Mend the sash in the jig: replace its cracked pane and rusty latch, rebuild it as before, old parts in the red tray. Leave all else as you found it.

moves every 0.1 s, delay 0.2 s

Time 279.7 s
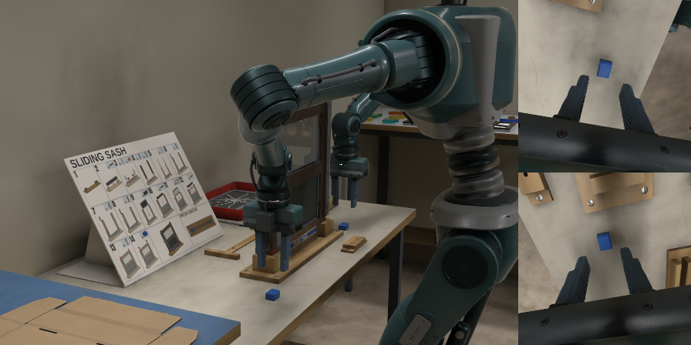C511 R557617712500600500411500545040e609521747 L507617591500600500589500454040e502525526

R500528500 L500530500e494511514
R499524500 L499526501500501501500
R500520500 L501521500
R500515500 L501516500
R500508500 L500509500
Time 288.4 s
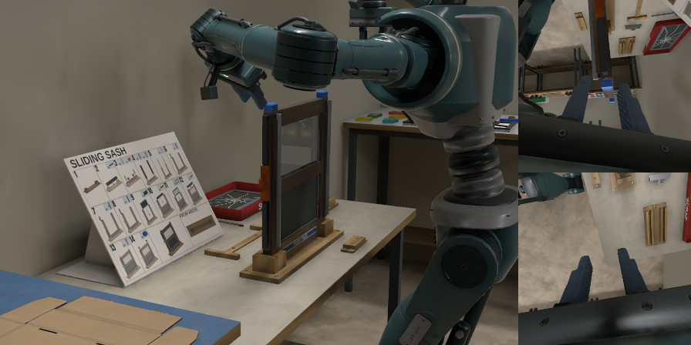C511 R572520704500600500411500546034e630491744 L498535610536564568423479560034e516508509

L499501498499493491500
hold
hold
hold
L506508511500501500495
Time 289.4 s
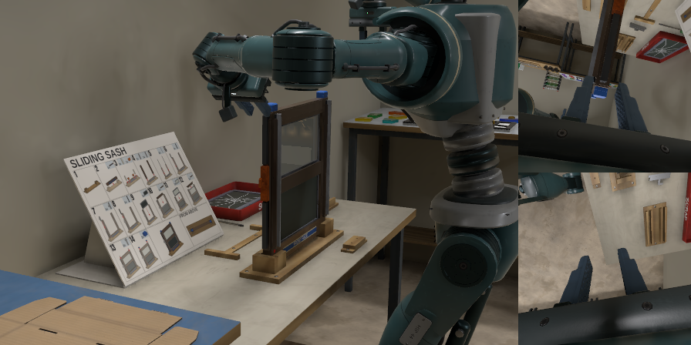C511 R572520705500600500411500546034e630491744 L502542617538557572412500547025e515509510

L504505506
hold
L500500500
L499500500500500500495
hold
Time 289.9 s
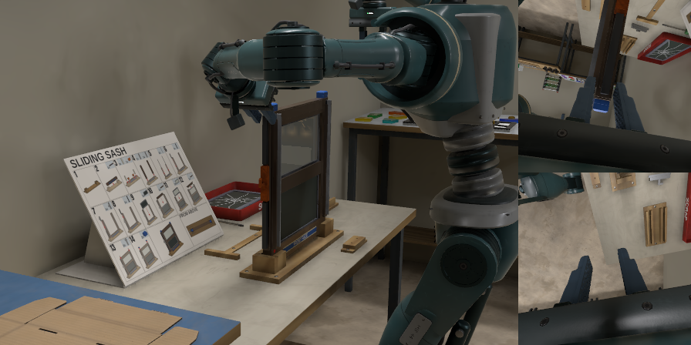C511 R572520704500600500411500546034e630491744 L505546622538557572412500547024e512509513

L500500500500500500495
hold
L500500500500500500495
hold
L500500500500500500497
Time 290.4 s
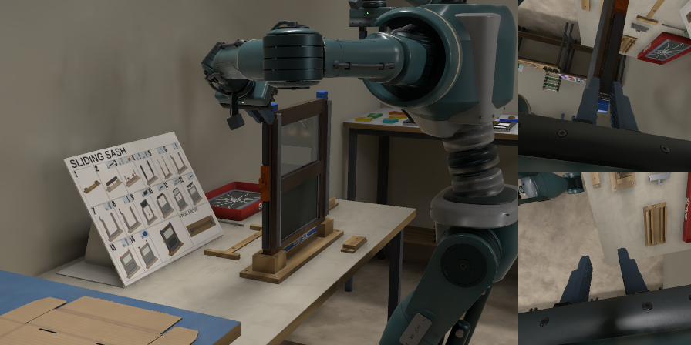C511 R572520704500600500411500546034e630491744 L505546622538557572412500547015e512509513

hold
hold
hold
L500485500
L500469500
L500458500
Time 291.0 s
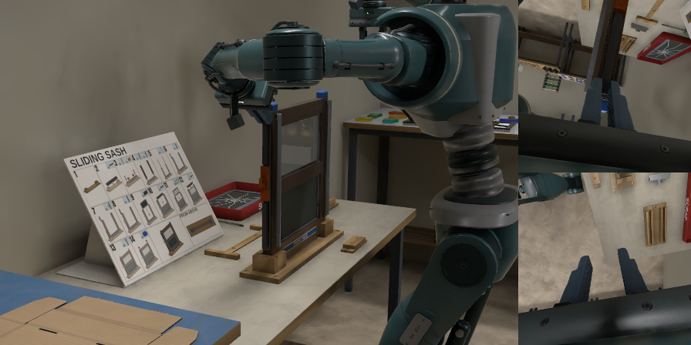C511 R572520704500600500411500546034e630491744 L504546622538557572412500547009e512509513

L500456500e500488502
L500458501e499486503
L499461500
L497466495
L494474488
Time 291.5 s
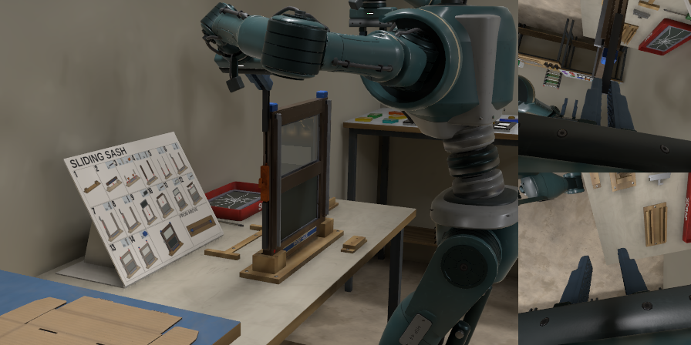C511 R572520704500600500411500546034e630491744 L505526622538558572412500547009e512504513

L486495473497501504500
L481519460493501509500
L483544461488502516500
L489560469483503522500
L492567474480504525500
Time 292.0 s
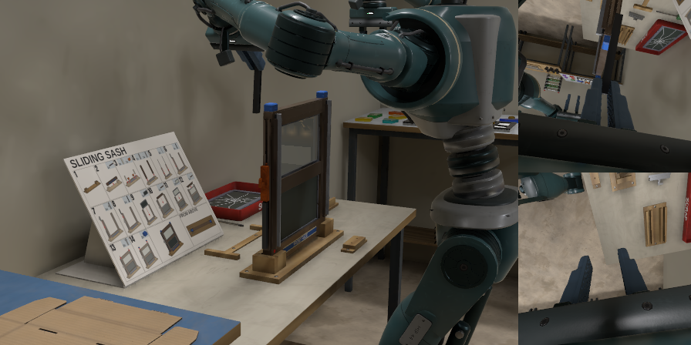C511 R572520705500600500411500546034e630491744 L499519611535563569412497548009e515505510

L493567475479504525500
L492566474478505523500
L492565473477506522500
L491564473476506522500
L491563473476506521500e490502508
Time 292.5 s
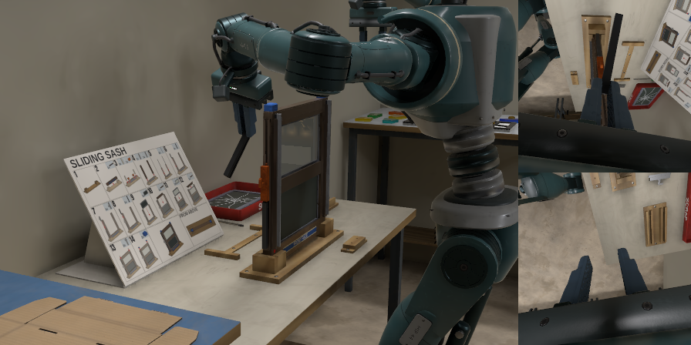C511 R572520704500600500411500546034e630491744 L494553596506591540421480557009e521510506

L491562472475506520500e482501515
L491561472474506519500e472501524
L491559473474506517500e464505534
L491556474474506516500e464515541
L493553478477505513500e471530537
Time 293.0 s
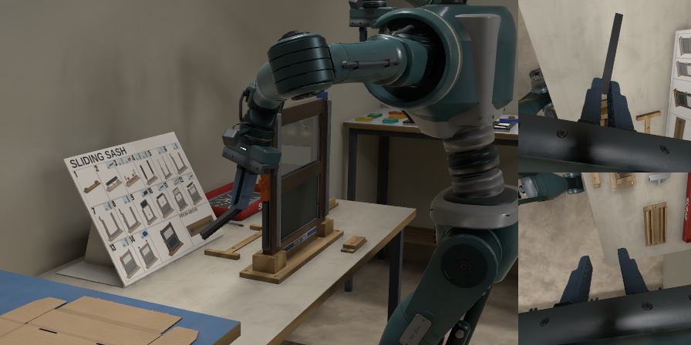C511 R572520704500600500411500546034e630491744 L490587582473596499435483574009e513512512

L495551484482504510500e482541531
L497549490489502506500e493542521
L499546495494501504500e499538515
L500538498e502529510
L500529499e504521504
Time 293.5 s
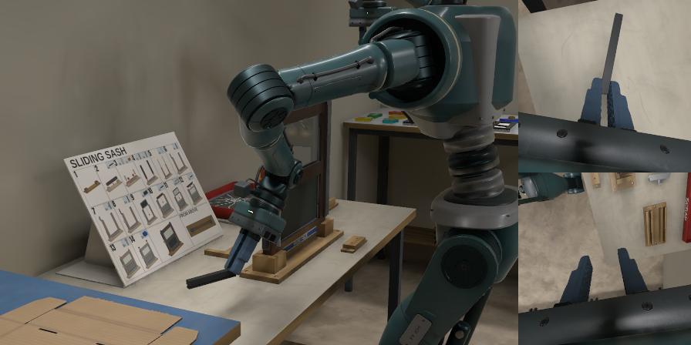C511 R572520704500600500411500546034e630491744 L487615572454583469443499582009e500527529

L500516499e504512500
L500506500
L500500501
hold
hold
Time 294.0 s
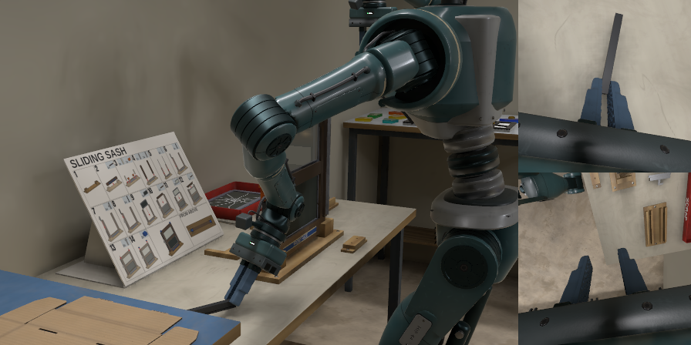C511 R572520704500600500411500546034e630491744 L487628572453582467443500582009e502537532

hold
L500501500
L500503500
L500505500
L500506500
L500506500
L500506500
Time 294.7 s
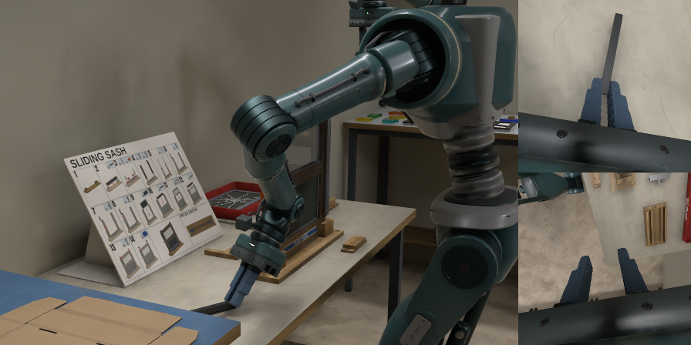C511 R572520704500600500411500546034e630491744 L487629572453582467443500582009e502538532

L500506500
L500506500
L500500500
hold
hold
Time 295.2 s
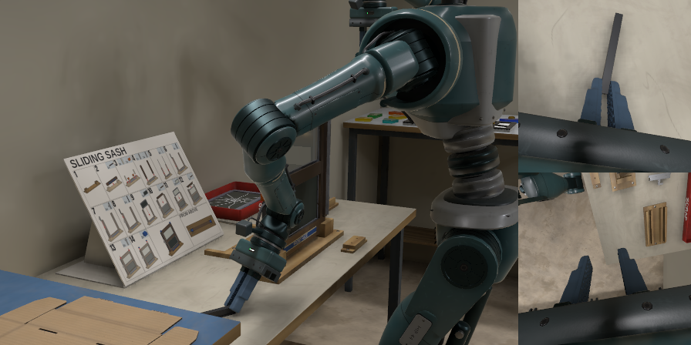C511 R572520705500600500411500546034e630491744 L487631572452581467443500582009e502539533

hold
hold
hold
L500500500500500500519
hold
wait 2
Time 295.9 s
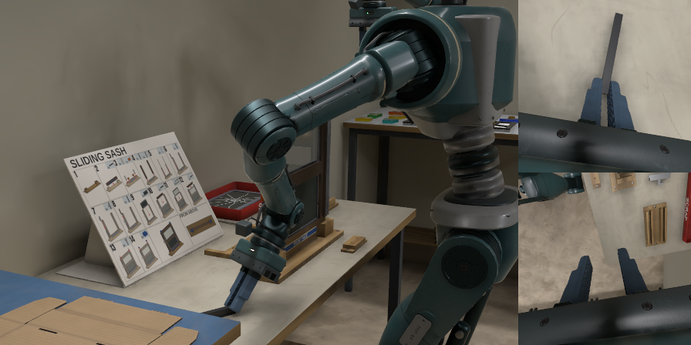C511 R572520704500600500411500546034e630491744 L487631572453582467443500582010e502539533

L501499500
L505487503
L509472507
L513458511503500498500
L515450513507499496500e503476482
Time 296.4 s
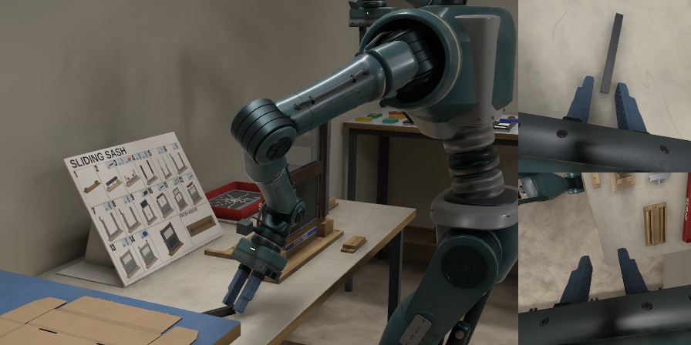C511 R572520704500600500411500546034e630491744 L487631572453582467443500582028e502538532

L511454512515497492500e512470470
L506463512523495487500e524467458
L503468511528493483500e534466453
L502468512530493481500
L502467513529493480500
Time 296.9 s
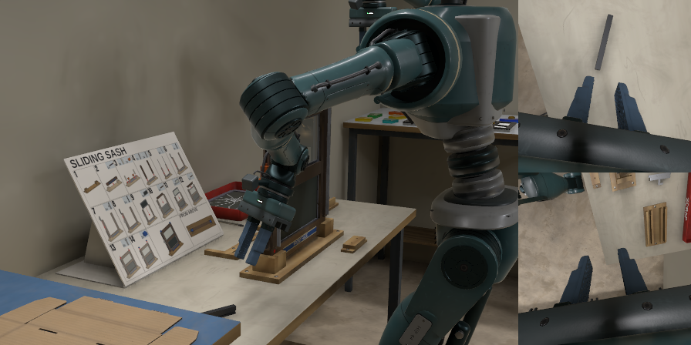C511 R572520705500600500411500546034e630491744 L493607578463592484440490579028e507526519

L501466512528493479500
L501466512527493477500
L501465511526493476500
L502464512524494475500
L502463512524495474500
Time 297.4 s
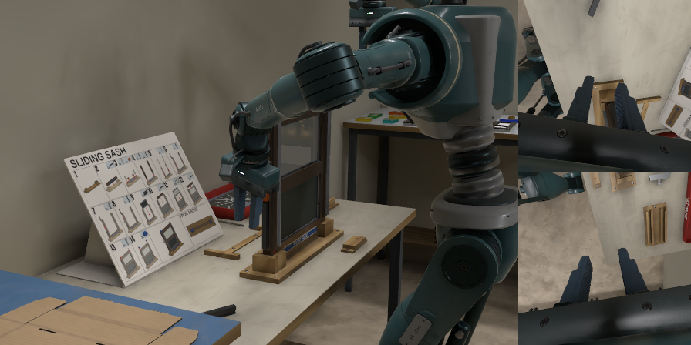C511 R572520704500600500411500546034e630491744 L494589584498595530424478562028e525515502

L502464515523496473500
L502466519521497474508
L503478528515498480500
L503491534509499487500
L503501532504500493500
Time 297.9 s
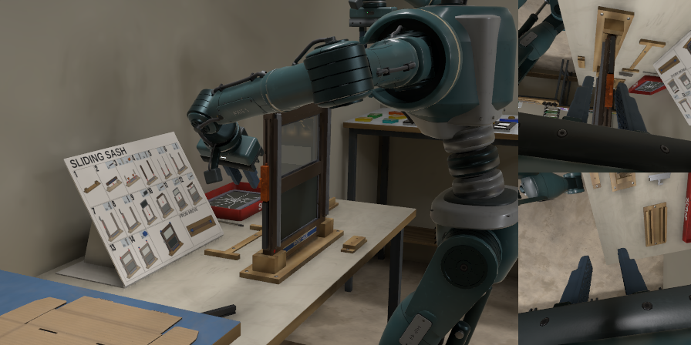C511 R572520704500600500411500546034e630491744 L495570591532568566413493548033e527514502

L502505525
L502504515
hold
hold
hold
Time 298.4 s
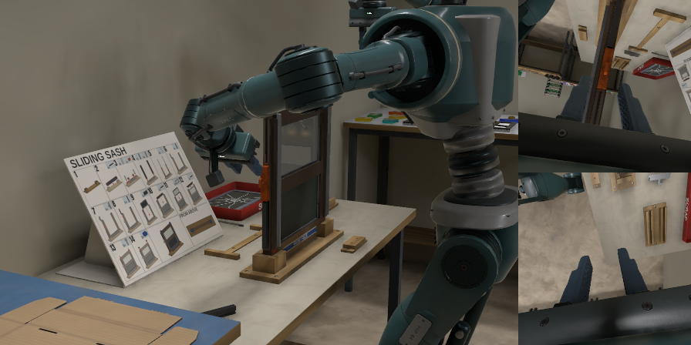C511 R572520705500600500411500546034e630491744 L496569605539557572412500548036e517516508

L504509510500500500488
L509517521
L512521526e484503513
L511519523
L509514518
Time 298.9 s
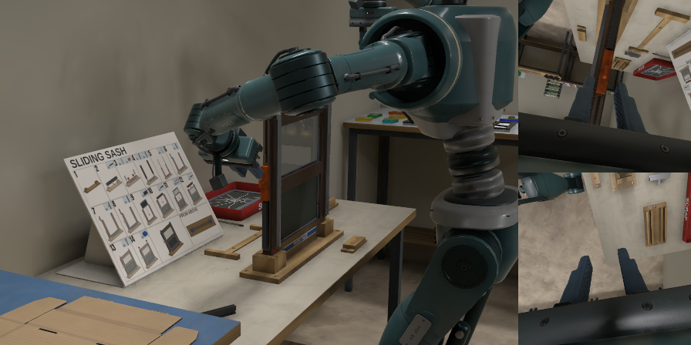C511 R572520704500600500411500546034e630491744 L498573609539557572412500548024e515518510

L508510513
L504505507
L501502502
hold
L500500499500500500476
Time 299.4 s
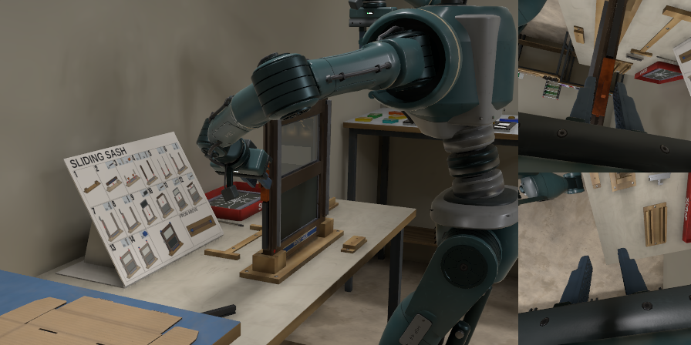C511 R572520704500600500411500546034e630491744 L502579618539557572412501548024e509519515

L500500500
hold
hold
hold
hold
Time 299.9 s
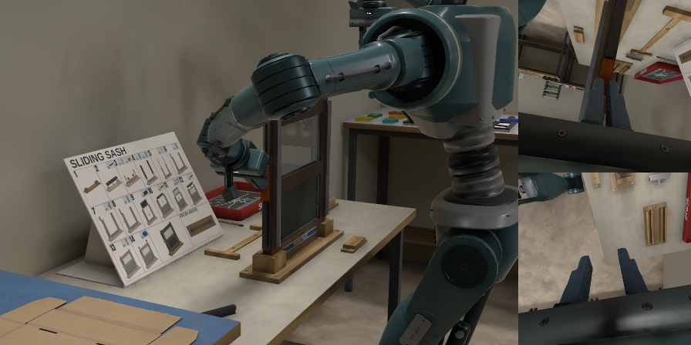C511 R572520704500600500411500546034e630491744 L502580618539557572412500547005e509520516

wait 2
L500485500
L500470500
L500459500
L500455500
L500453500
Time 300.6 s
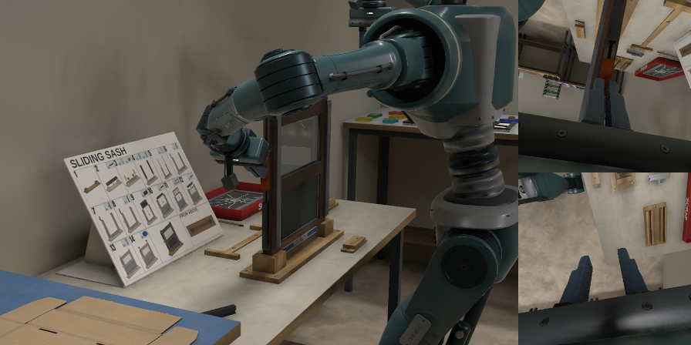C511 R572520705500600500411500546034e630491744 L502572618539558572412500547004e511518514

L500454500501500500500
L500454500
L500454500
L500456500
L501460500
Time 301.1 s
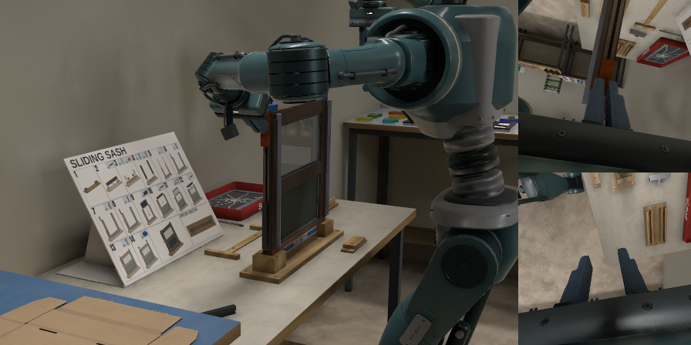C511 R572520704500600500411500546034e630491744 L502548618539558572412500547004e514513511

L501464500
R499500498499501500540 L505467496
R495499490494505503540 L518476483
R491498480488511506540 L534484472501500501500
R486496470481516508540 L545490478504505507500
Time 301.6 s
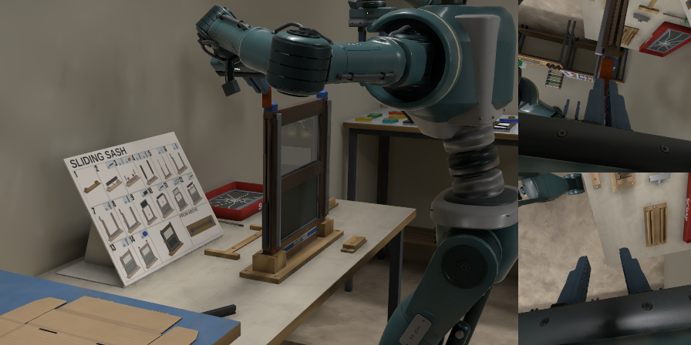C511 R571520704500600499412500547043e630491744 L504528616539558572412500548004e514510511

R482495463475520508540 L548493495506512515500
R480495461472521507540 L541497523509520524500
R480495460471520506536 L533499545511525530500e460487530
R481494462471518504500 L529500556512527532500e446480547
R483493466473516502500 L528500559512527533500e446473560
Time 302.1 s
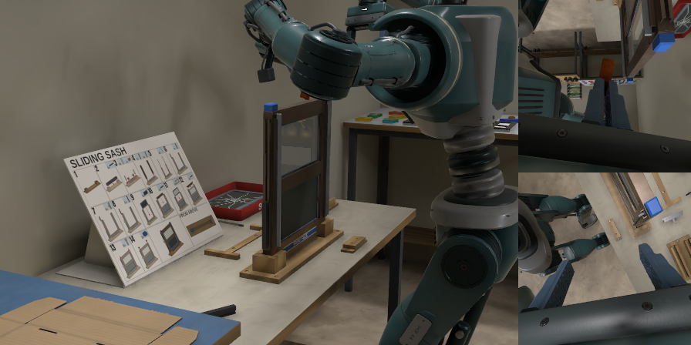C511 R563518686481591463430514570088e631494745 L526525615537561570427473563004e523511504

R488495474479512501500 L528499559512528533500
R492496483485508501500 L528499559512529532500
R496498491492504500500 L526499557511529530500
L524500553510527528500e481476575
L519500542508521522500
